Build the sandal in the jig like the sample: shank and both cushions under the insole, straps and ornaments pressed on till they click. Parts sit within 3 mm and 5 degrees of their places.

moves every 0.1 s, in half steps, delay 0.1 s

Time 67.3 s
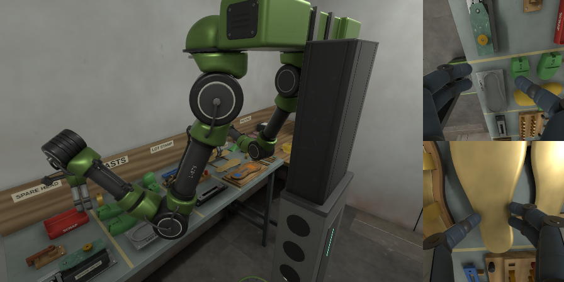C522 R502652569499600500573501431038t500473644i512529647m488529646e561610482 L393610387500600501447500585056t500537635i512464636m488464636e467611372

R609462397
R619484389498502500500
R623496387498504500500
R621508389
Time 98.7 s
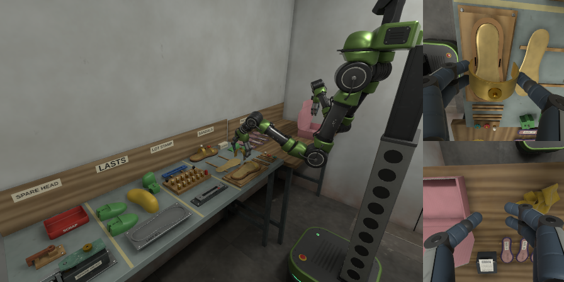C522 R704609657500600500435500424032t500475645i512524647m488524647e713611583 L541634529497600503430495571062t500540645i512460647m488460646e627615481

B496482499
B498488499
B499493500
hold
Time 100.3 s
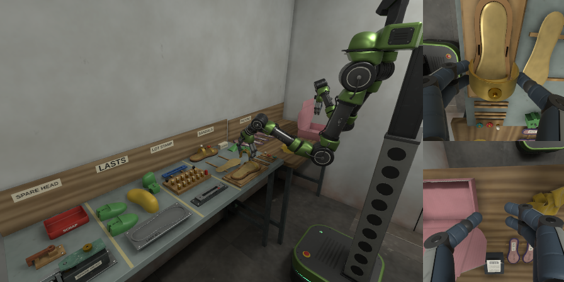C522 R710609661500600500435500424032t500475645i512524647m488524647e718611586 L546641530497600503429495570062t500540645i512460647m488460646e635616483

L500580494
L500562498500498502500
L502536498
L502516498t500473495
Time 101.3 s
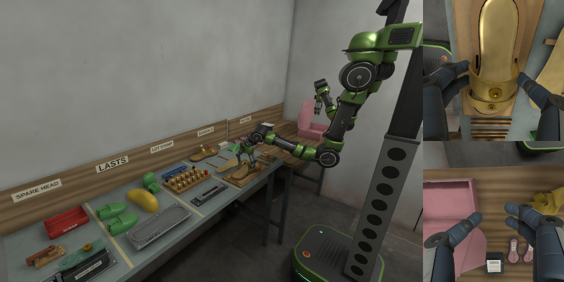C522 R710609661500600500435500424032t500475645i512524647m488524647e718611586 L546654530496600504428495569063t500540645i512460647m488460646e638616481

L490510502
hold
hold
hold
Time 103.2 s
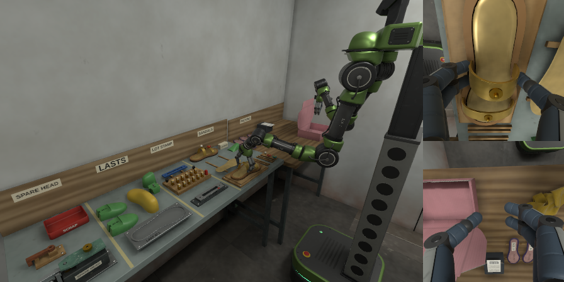C522 R711609661500600500435500424032t500475645i512524647m488524647e718611586 L544659530496600504428494570062t500540645i512460646m488461646e638616481

L500526498
L502532498
L502536498t500460486i500533492m500533492
hold
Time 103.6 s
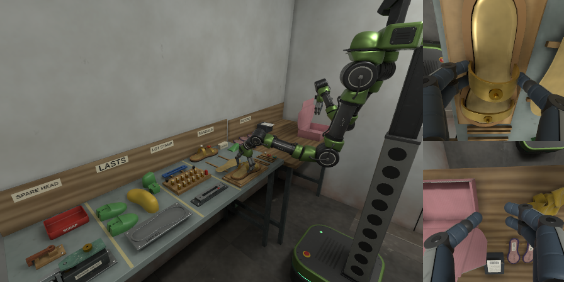C522 R711609661499600500435500424032t500475645i512524647m488524647e718611586 L544659530495600504428494570062t500539645i512460646m488461646e637616481

L502534496
L502534496
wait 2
L502516496
L502502496t500470492i500526496m500526496
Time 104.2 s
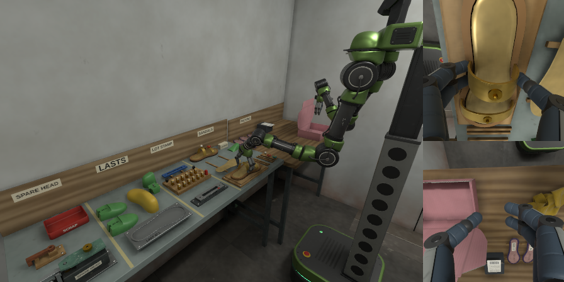C522 R711609661499600500435500424032t500475645i512524647m488524647e718611586 L544659530496600503428495570062t500539644i512460646m488460646e637616482

L502500496t500489499i500509500m500509500
Lt500501500i500499500m500499500
Lt500502500i500498500m500498500
Lt500503500i500497500m500498500
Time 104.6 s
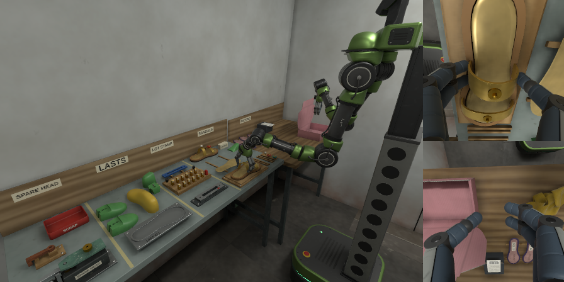C522 R710609661500600500435500424032t500475645i512524647m488524647e718611587 L544659530497600503429495570066t500541644i512458646m488458646e637616481

Lt500503500i500496500m500497500
Lt500509500i500493500m500492500
Lt500510501i500495500m500494500
Lt500507501
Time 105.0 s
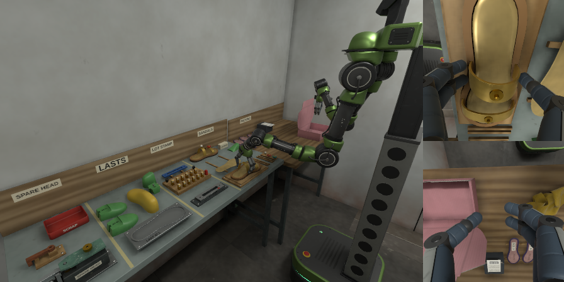C522 R710609661500600500435500424032t500475645i512524647m488524647e718611587 L545659530496600504429495570076t500547644i512453646m488454646e638616481

Lt500502501
L500494498t500499500
L500476498
L500454500t500496500i500505500m500505500
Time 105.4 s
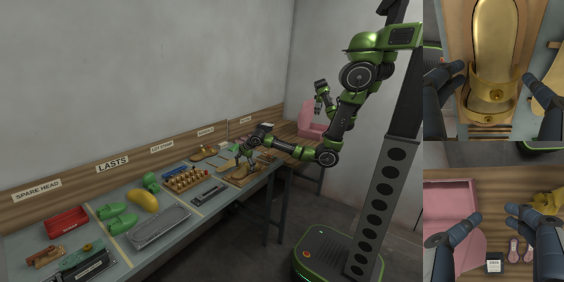C522 R710609661500600500435500424032t500475645i512524647m488524647e718611587 L545658530496600504429495570082t500551645i512451646m488452646e638616481

L504426504500502500500t500488500i500513500m500513500
L514412512500508500500t500487500
L540422542500520498500t500488500i500512500m500512500
L569448576498532498500t500488500i500512500m500512500
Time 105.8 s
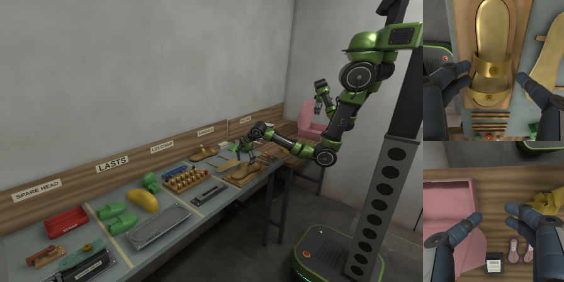C522 R710609661500600500435500424032t500475645i512524647m488524647e718611586 L547645533496600504432495573058t500539645i512463646m488463646e636616483

L593474599498544498500t500495500i500503500m500503500
L601490609498550498500t500490498i500508499m500507499
L603498611498556498500t500497500i500503500m500503500
L603500611498558498500t500496500i500505500m500504500
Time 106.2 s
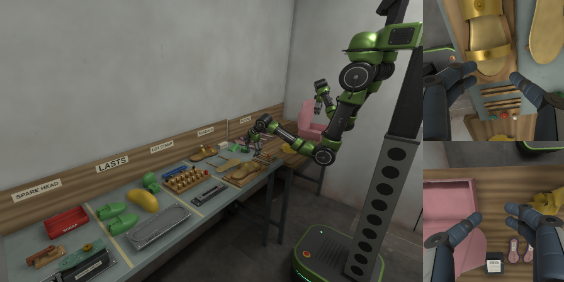C522 R710609661500600500435500424032t500475645i512524647m488524647e718611586 L564642551498600502455497589041t500529644i512471646m488471646e638616485

L603500611498560498500t500497500i500502500
L603502611500562498500t500482495i500513497m500513497
L603508611500560498500t500499500i500501500m500502500
L601516609500558498500t500493499i500507499m500506499
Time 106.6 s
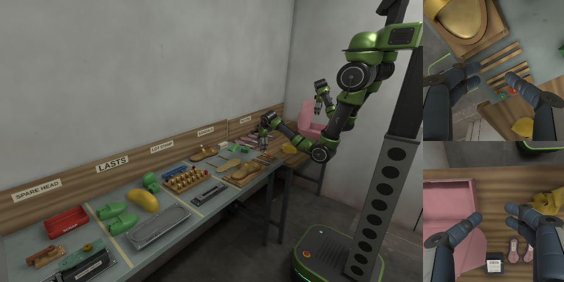C522 R710609661500600500435500424032t500475645i512524647m488524647e718611586 L582642571499600501491499600023t500519643i512479645m488479645e637615491

L593530599498550498500t500508503i500495502m500495502
L581542587500544498500
L558556564500534498500m500496501
L538560540500524498500
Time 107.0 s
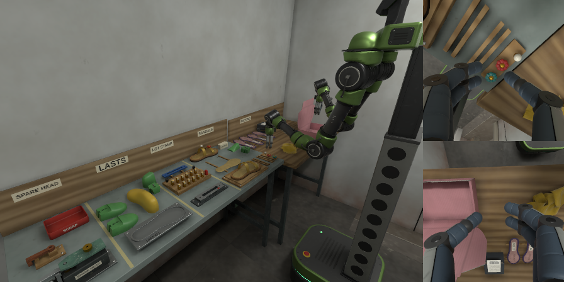C522 R711609661500600500435500424032t500475645i512524647m488524647e718611586 L596649587500600500519500598034t500526645i512475647m488475647e636614498

L518544516
L506520504502506500500
hold
hold
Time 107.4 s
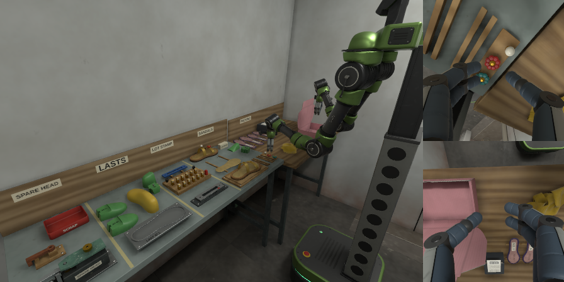C522 R710609661500600500435500424032t500475645i512524647m488524647e718611586 L599655590500600500525500597035t500527646i512474647m488474646e637613499

hold
L500526498
L500552498
L500564496
L500554496
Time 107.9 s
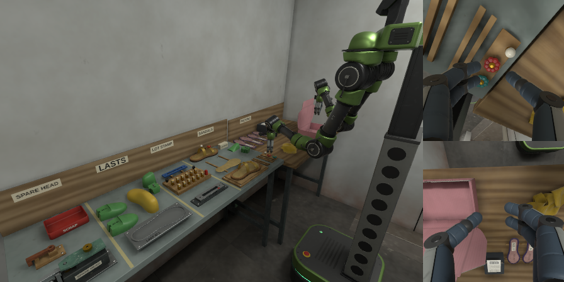C522 R711609661500600500435500424032t500475645i512524647m488524647e718611586 L599660590500600500525500597035t500527646i512474647m488474646e637614498

L500532496
hold
L502502498
Lt500496500i500505500m500504500
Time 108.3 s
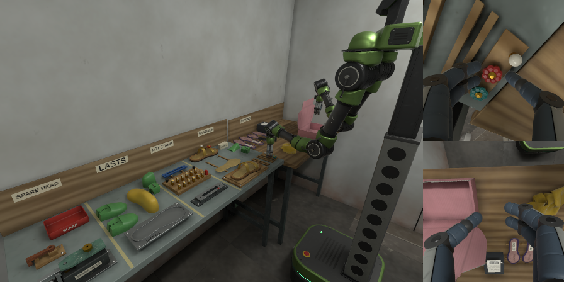C522 R710609661500600500435500424032t500475645i512524647m488524647e718611586 L599666590500600500525500597035t500527646i512474647m488474646e637614498

Lt500495500m500505500
Lt500495500i500506500
Lt500495500i500506500m500505500
L500500498t500495500i500501499m500505500
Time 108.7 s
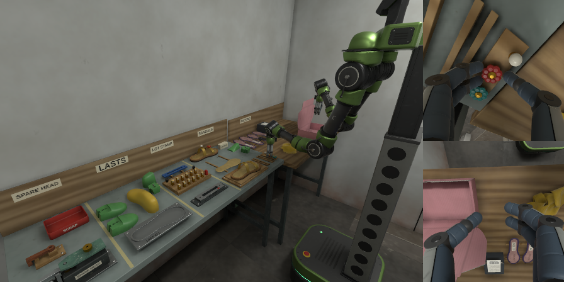C522 R710609661500600500435500424032t500475645i512524647m488524647e718611586 L599666590500600500525500597027t500522646i512477647m488478646e637614497

L500500498t500499500
Lt500499500i500503499m500501500
Lt500491497i500509498m500506498
Lt500483493i500515496m500512496
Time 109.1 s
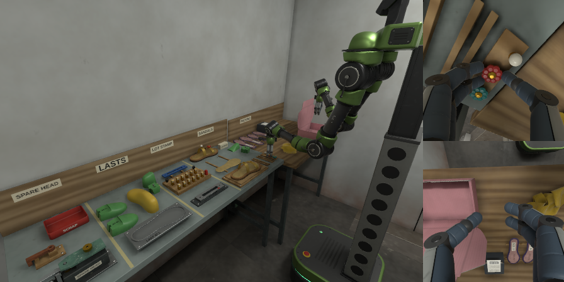C522 R711609661500600500435500424032t500475645i512524647m488524647e718611586 L599666590500600500525500597024t500520646i512479647m488480647e637614497

Lt500478490i500518494m500516494
Lt500480491m500516494
Li500518494m500517494
hold
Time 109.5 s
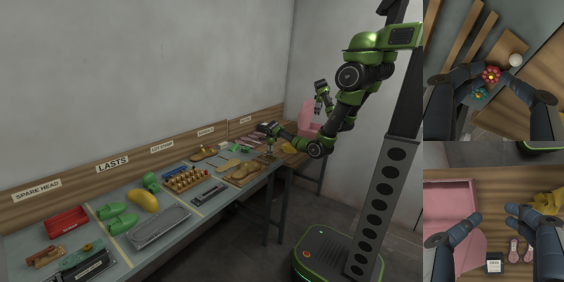C522 R711609661500600500435500424032t500475645i512524647m488524647e718611586 L599666590500600500525500597020t500517644i512480646m488481646e637614497

hold
L500480498
L500460498
L496430494
L490412486
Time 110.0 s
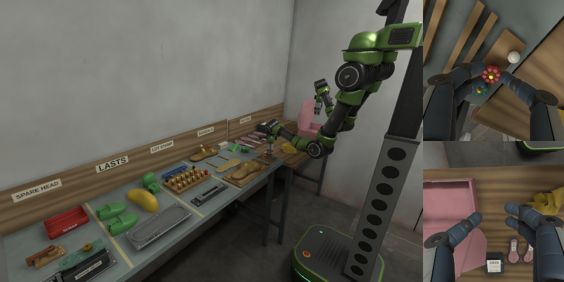C522 R710609661500600500435500424032t500475645i512524647m488524647e718611586 L599660590500600500525500597020t500517644i512480647m488481646e637614498

L468406460
L442414430
L417434405
L405454389
